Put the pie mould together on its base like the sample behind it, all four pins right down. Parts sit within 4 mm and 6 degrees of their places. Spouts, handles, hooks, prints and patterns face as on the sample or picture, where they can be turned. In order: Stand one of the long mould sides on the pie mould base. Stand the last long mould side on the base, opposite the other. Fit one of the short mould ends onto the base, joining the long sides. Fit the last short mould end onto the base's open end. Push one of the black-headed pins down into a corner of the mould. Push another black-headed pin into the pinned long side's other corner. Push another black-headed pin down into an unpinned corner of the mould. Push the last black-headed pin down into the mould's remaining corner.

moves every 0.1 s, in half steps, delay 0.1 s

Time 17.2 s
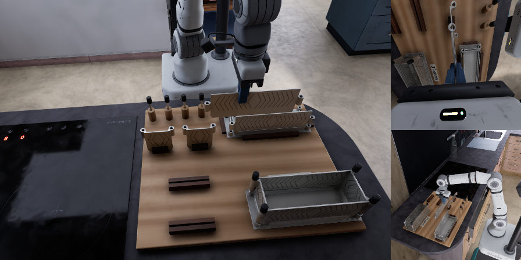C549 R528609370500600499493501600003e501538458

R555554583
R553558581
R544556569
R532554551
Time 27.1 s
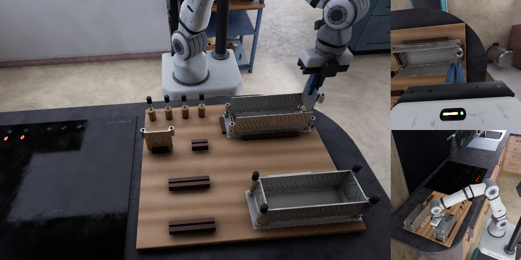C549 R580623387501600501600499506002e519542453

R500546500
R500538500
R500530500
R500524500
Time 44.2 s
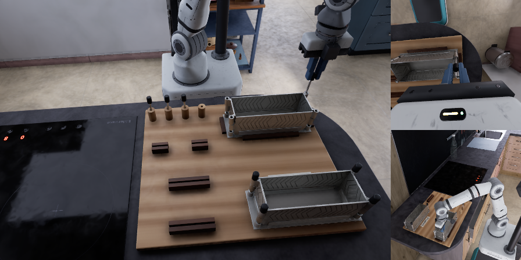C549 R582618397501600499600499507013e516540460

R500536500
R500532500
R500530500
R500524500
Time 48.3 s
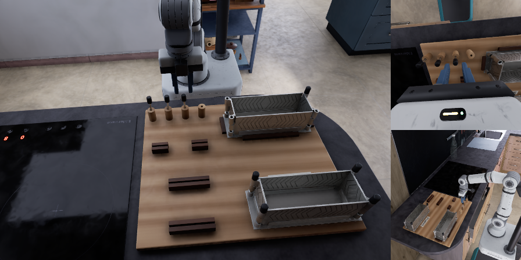C549 R490624395501600500600499507029e494535482

R497532501497500501500
R500538500
R500534500
R500522500
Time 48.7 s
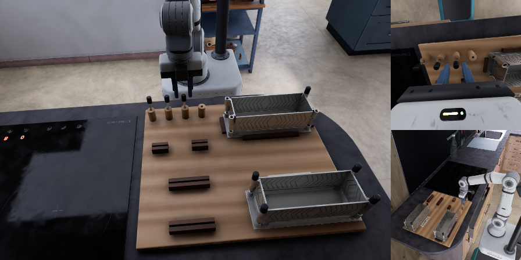C549 R489629395500600499600500507029e494535480

hold
hold
hold
R500500500500500500471
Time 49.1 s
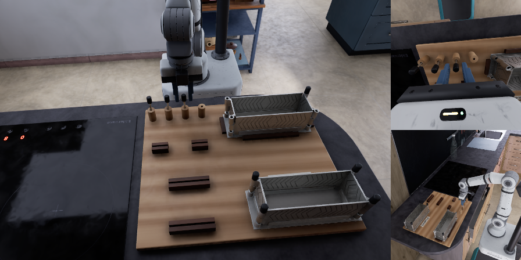C549 R489632395500600499600500507029e493535479

hold
hold
hold
hold
hold
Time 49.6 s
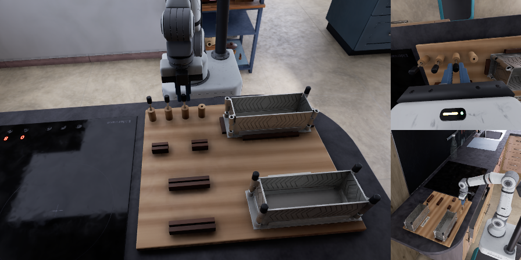C549 R489632395500600499600500507014e493535479

R500498500
R500486500
R500470500
R500448500
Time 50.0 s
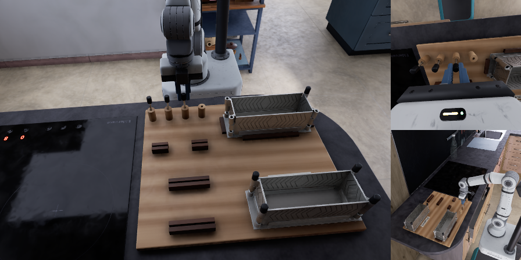C549 R489630395500600499600500507013e493535480

R503428499
R515418499
R534420499
R564438496
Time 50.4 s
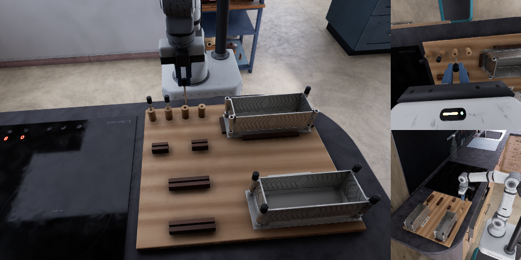C549 R492615395500600499600500507013e494535485

R590458494
R606480493
R606496493
R586506495
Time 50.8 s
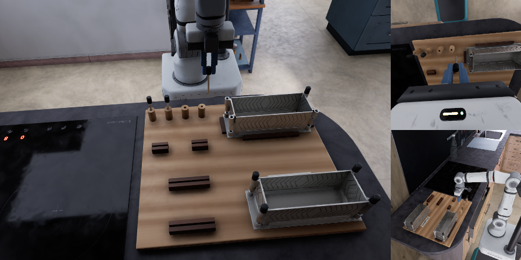C549 R511607394500600499600500507013e493535485

R563508495
R535508497
hold
R502502501
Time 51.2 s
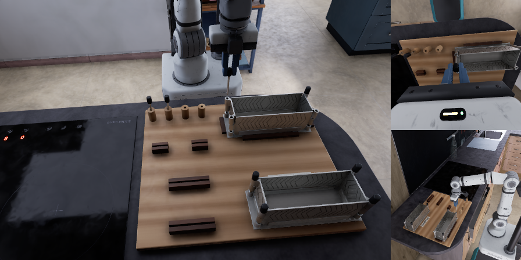C549 R522608393500600499600500507013e494535481

hold
hold
hold
R500506500
R500512500499500502500
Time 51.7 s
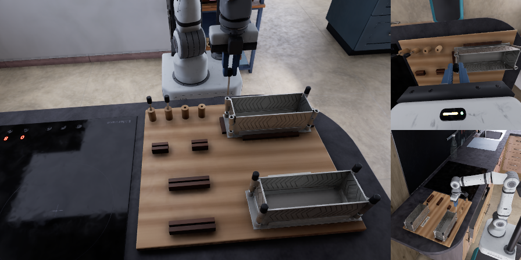C549 R522609393500600499600500507013e494535481

R500518500
R500520500
R502526501
R504532501
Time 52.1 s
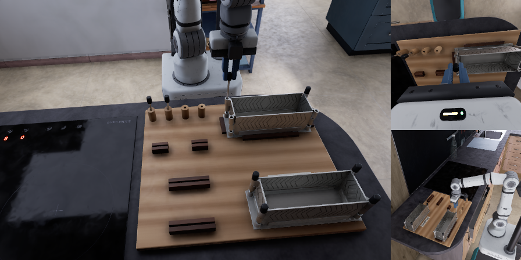C549 R522613393500600499600500507013e494535480

R504536499
R503536499
R502536501
R499534502
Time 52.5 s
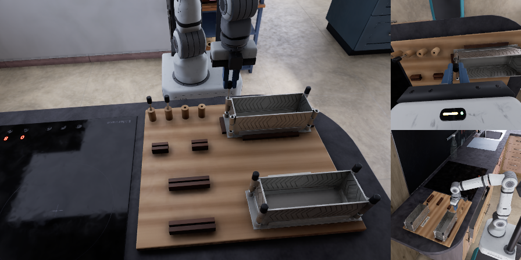C549 R523620393500600499600501507013e495535478

R500532500
R500530500
R500526500
R500518500
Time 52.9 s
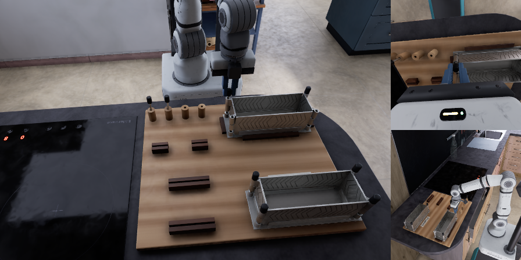C549 R523627393500600499600500507013e496535476

R500514500
R500510500
hold
hold
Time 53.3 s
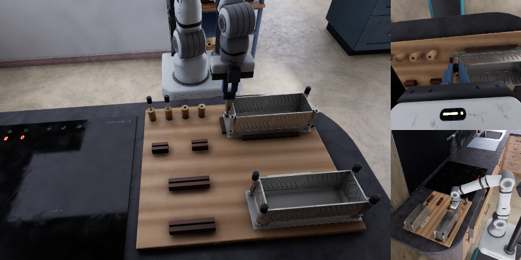C549 R523630393500600499600500507013e496535475

R500502500500500500516
hold
hold
hold
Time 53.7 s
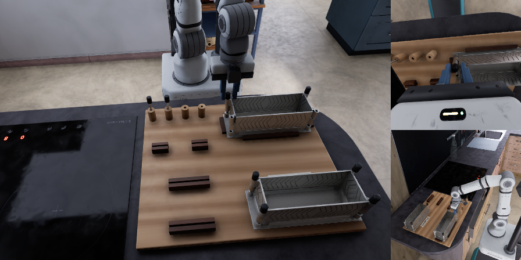C549 R523630393500600499600500507028e496535475

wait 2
R500492500
R500482500
R497468501
R494458500
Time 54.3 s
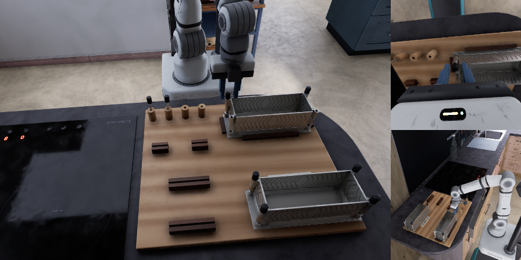C549 R523628393500600499600500507029e496535475

R479462501
R453480501
R427496503
R408502503
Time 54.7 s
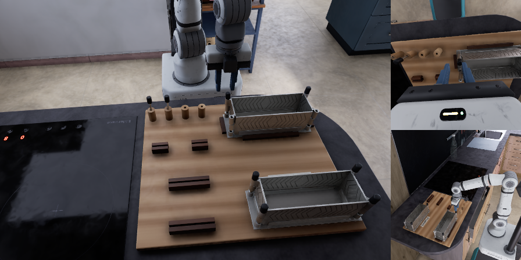C549 R518621393500600499600500507029e494535479

R398504502
R396506503502500501500
R396506503
R398506504
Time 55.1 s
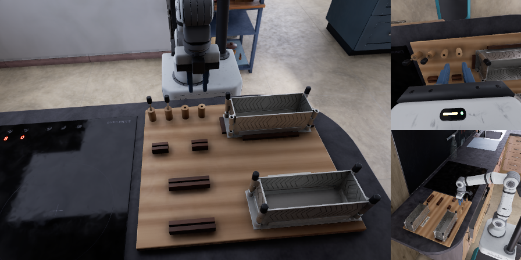C549 R497622394500600499600500507029e494535482

R411504502500500500500
R434504501
R460504501
R483504501
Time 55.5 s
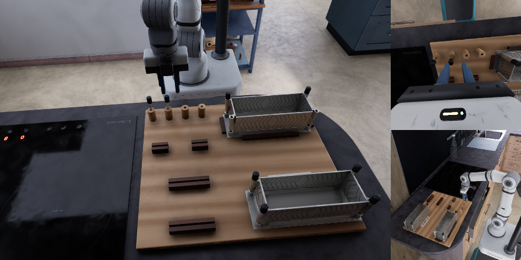C549 R479623394501600500600499507029e493535481

hold
hold
hold
hold
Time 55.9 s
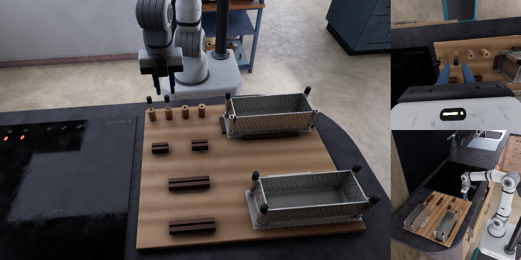C549 R477624394500600500600500507029e493535480

R500516500
R500530500
R500538500
R500536500
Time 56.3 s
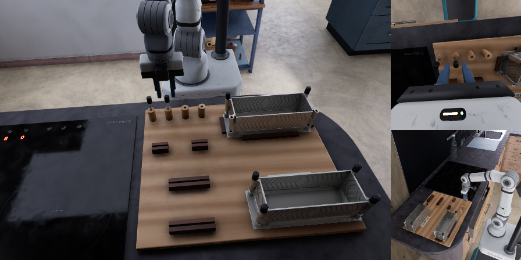C549 R477628394500600500600500507029e493535479

R500522500
hold
hold
hold
R500500500500502500471
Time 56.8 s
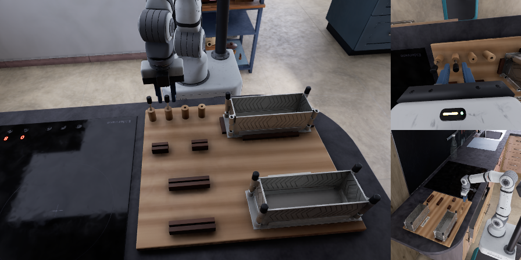C549 R477632394500600500600500507029e493535477

hold
hold
hold
hold
